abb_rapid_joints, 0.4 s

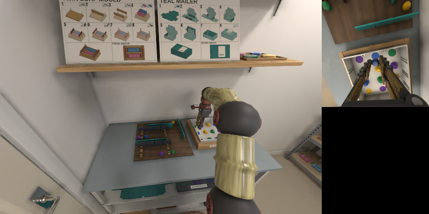R joints 31 15 20 76 1 69 80, 567 -322 108, 0 1 -100, 93 -37 0, 26. Torso joints 36. Base. Camera 61 160 707, 79 -26 -56, -31 -95 0
MoveAbsJ [31.2,15.2,20.2,75.9,0.5,68.6,80.1], vmax, fine, tool0;
g_MoveTo 26.1;
Set_torso [35.6];
Set_base [0.0,0.0,0.0];

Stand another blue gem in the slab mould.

MoveAbsJ [31.1,16.2,23.2,78.1,0.6,62.6,80.2], vmax, fine, tool0;
g_MoveTo 18.5;
Set_base [0.2,0.0,0.0];
